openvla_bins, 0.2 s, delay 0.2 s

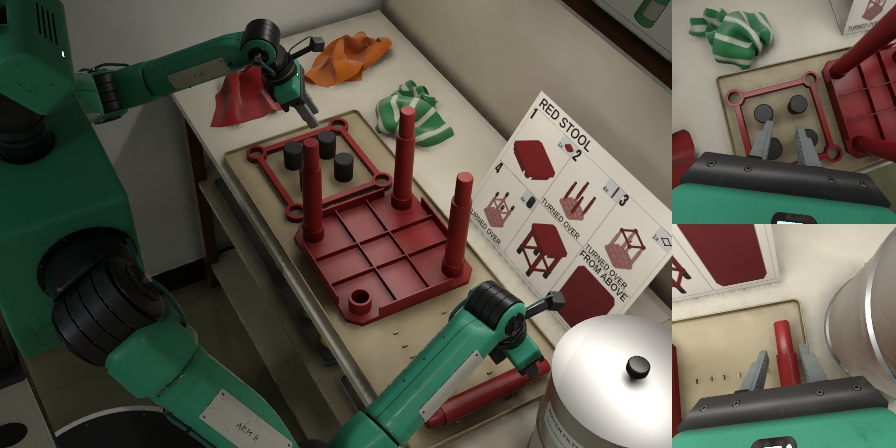R 321 233 1570, 37 49 79, 46 64 -61, 46. L -49 -225 1907, 46 60 65, 4 72 -69, 32. Base. Camera 1378, 0 -69 -73

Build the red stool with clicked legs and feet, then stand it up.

134 137 143 128 128 128 106 128 128 128 128 128 128 75 128 128 128
